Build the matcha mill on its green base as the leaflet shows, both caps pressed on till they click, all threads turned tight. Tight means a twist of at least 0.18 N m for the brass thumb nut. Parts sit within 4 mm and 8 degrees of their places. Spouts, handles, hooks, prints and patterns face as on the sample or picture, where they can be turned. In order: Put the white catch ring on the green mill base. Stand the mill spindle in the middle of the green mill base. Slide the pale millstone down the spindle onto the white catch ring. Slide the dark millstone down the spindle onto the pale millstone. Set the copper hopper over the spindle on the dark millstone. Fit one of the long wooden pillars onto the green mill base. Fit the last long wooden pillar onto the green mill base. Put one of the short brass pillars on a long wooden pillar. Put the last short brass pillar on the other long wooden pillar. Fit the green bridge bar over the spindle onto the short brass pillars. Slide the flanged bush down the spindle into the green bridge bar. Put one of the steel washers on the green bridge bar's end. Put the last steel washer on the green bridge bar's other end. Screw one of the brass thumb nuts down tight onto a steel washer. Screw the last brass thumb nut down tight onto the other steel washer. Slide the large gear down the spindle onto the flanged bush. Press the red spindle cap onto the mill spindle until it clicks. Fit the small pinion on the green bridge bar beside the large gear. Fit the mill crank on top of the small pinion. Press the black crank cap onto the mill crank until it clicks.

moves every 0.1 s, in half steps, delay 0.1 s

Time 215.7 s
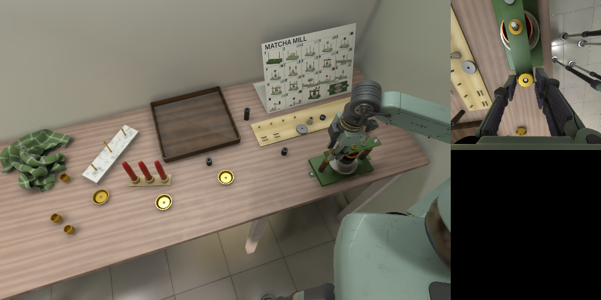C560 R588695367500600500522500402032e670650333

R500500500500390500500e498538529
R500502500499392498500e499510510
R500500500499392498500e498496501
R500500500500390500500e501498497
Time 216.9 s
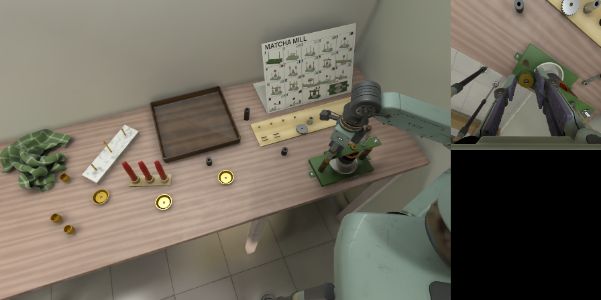C560 R588695367500600501556499583032e670658338

R500500500500388500500e501504502
R502500499499390498500e500506504
R500500500499390498500e499502503
R500500500500392500500e500494496
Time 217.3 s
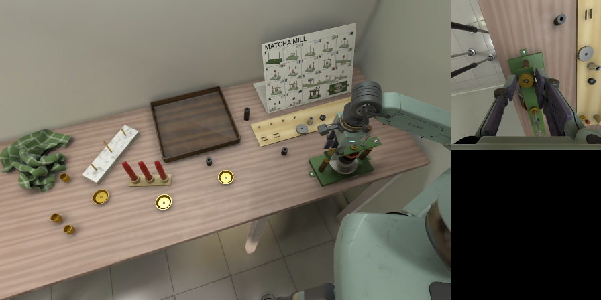C560 R588695367500600501492499600032e670658338

R500500500498390501500e501494495
R500500500498390501500e501504502
R500500500500390500500e499504503
R500500500500392500500e499502503
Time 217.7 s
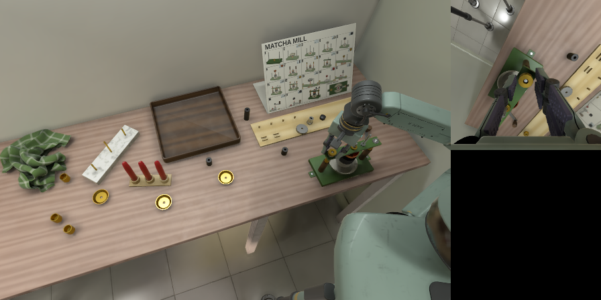C560 R588695367500600500418500557032e670658338

R500500500500392500500e498502504
R500500500500396500500e499496498
R500500500500426500500e501496497
R500500500500468500500
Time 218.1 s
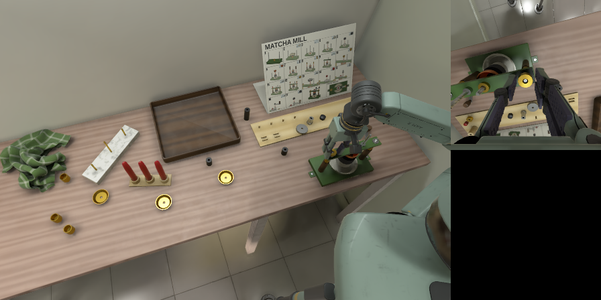C560 R588695367500600500401500484032e670658338

hold
R500500500500500500481
hold
hold
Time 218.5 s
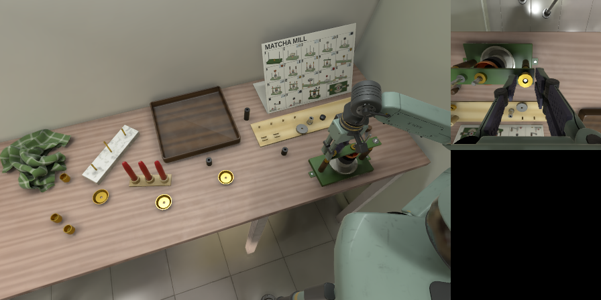C560 R588695367500600500405500470032e670658338

hold
hold
hold
hold
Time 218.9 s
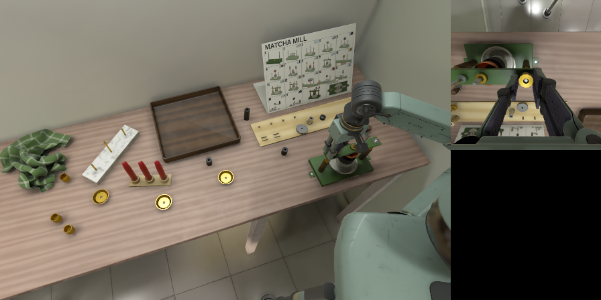C560 R588695367500600500405500470025e670658338

hold
R497500499500504500500
R497500499500536500500
R497500499500578500500e501452465
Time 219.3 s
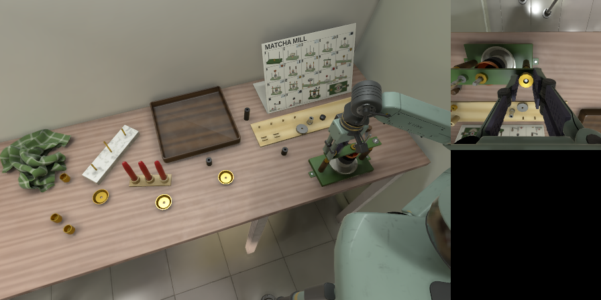C560 R588695367500600500404500471024e670658338

R497500499500604500500
R498500501500612500500e498460471
R498500501500612500500e500486491
R498500501500612500500e501508506
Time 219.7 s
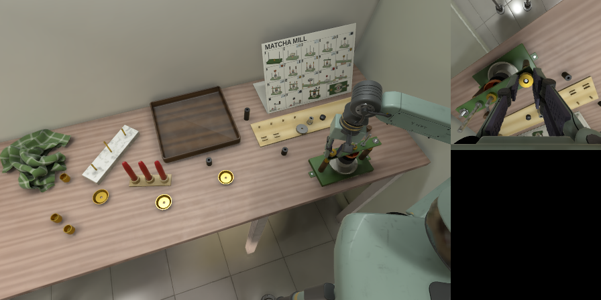C560 R588695367500600500406500534024e670649331

R498500501502614499500e501508506
R498500501502614499500e500498500
R498500501502612499500e500498500
R500500500500610500500e501504502
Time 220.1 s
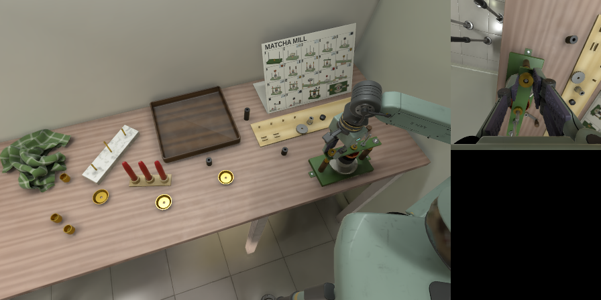C560 R588695367500600500460500591024e670649332

R500500500501612502500e500502500
R500500500502612499500e501496497
R500500500502610499500e500498500
R500500500502610499500e499502503
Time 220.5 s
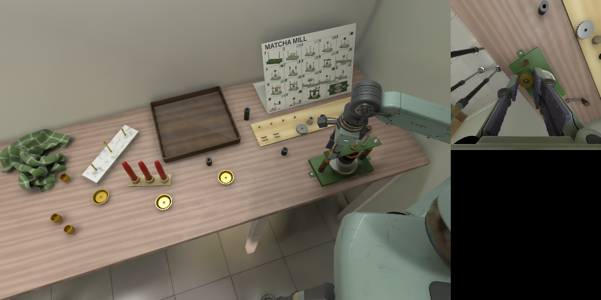C560 R588695367500600500537500593024e670649332

R500500500502614499500e500498500
R500500500502612499500e498494497
R500500500502614499500e498494497
R499500498502612499500e498500501
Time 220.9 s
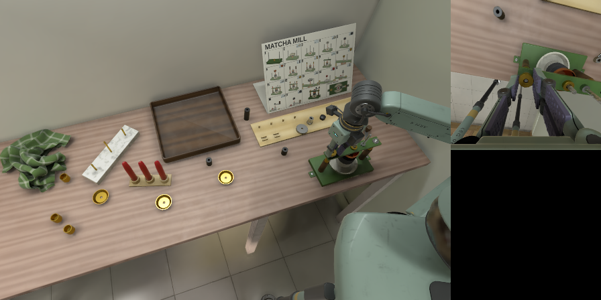C560 R588695367500600500592500539024e670649332

R499498498501612497500e498496501
R499498498499612498500e497494499
R499498498499614498500e498496501
R499498498499612498500e498500504
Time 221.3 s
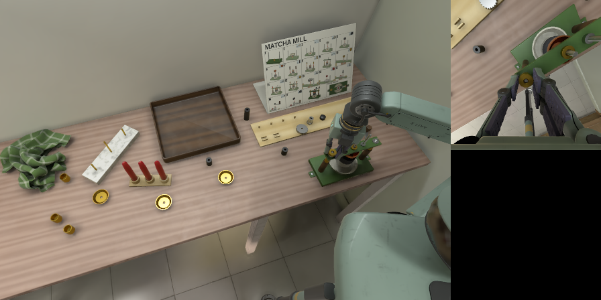C560 R588695367500600500592500461024e670649332

R499498498500612500500e498498501
R499498498500610500500e497490495
R499498498500610500500e494466478
R499498498500610500500e494470481
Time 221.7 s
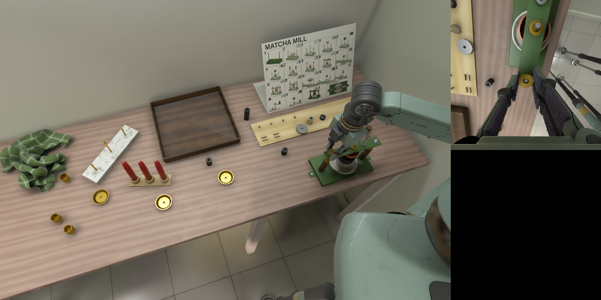C560 R588695367500600500537500407024e670649331

R499498498500578500500e496488493
R499498498500534500500
hold
hold
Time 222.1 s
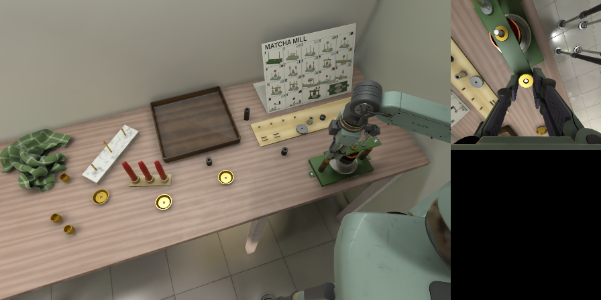C560 R588695367500600500484500401024e669645329

R500500500500500500500
hold
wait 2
R500500500500500500510
R500500500500500500508
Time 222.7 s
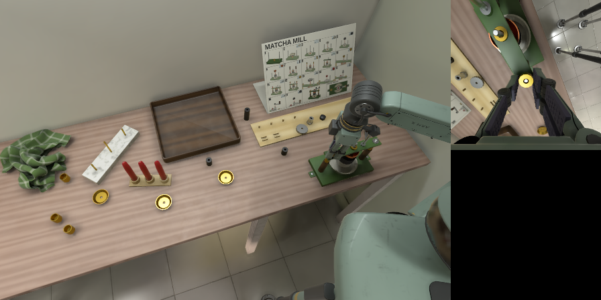C560 R588695367500600500483500401024e669645329

hold
hold
hold
R499500498500490500500
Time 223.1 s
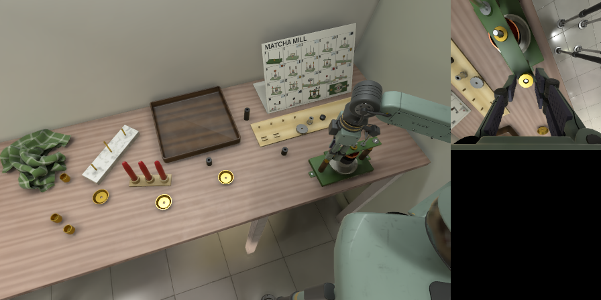C560 R588695367500600500483500401032e669645329

R499500498500474500500
R497500499500446500500
R500500500500414500500e504554539
R500500500500394500500
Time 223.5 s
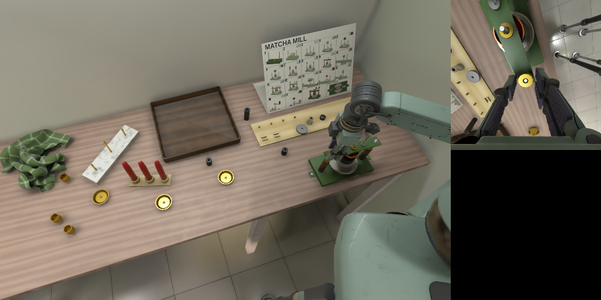C560 R588695367500600500502500400032e670648331

R501500502500388500500e497552539
R500500500499388498500e496524521
R500500500499388498500e497504506
R500500500500388500500e501494495
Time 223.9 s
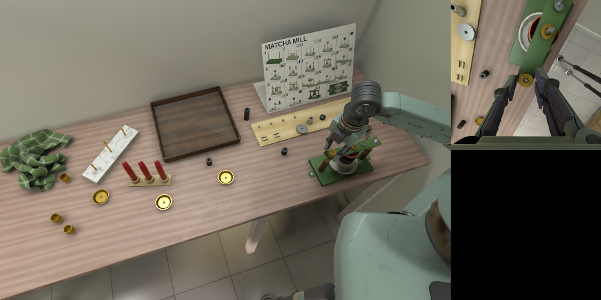C560 R588695367500600500572500430032e670658338

R500500500500386500500e500494496
R500500500500388500500e500500500
R500500500500390500500e499504503
R500500500498388501500e501496497
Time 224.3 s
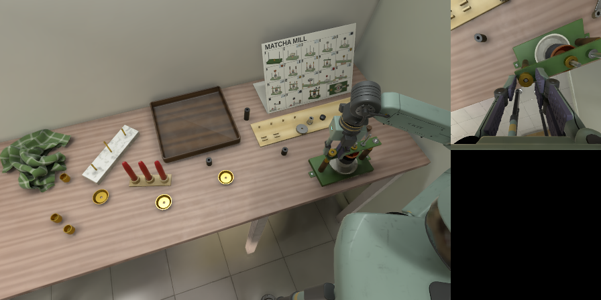C560 R588695367500600500600500502032e670658338

R499500498500386500500e500494496
R500500500500388500500e500508504
R500500500500386500500e500508504
R500500500500388500500e500502500
